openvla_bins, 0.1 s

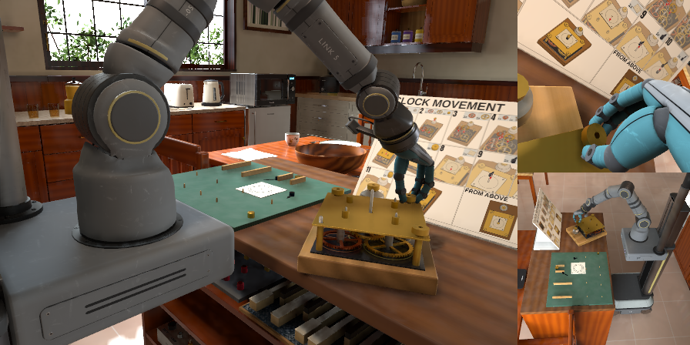R 284 44 714, -3 96 27, 94 -7 33, 16, tips 11 23 104, 20 52 105, 6 51 106. Base. Camera 323, 1 -97 -26

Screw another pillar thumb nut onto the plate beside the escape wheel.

129 128 128 126 156 136 3 128 128 128 128 128 128 128 128 128 128 128 128
